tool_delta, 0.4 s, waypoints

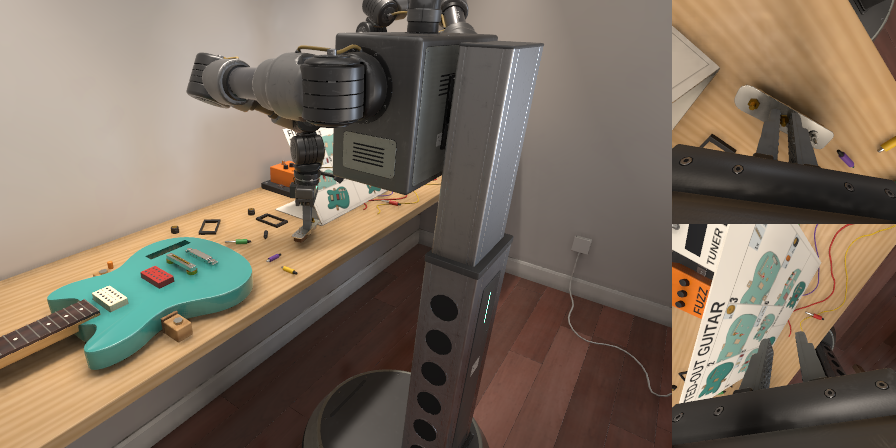R 107 250 1431, 0 100 0, 100 0 8, 28. L -65 511 1087, 0 100 0, -7 0 -100, 11. Base. Camera 560, 1 43 90, 100 -3 0

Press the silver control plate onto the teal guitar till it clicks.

R500500500 L469517423499500504489 B500500500
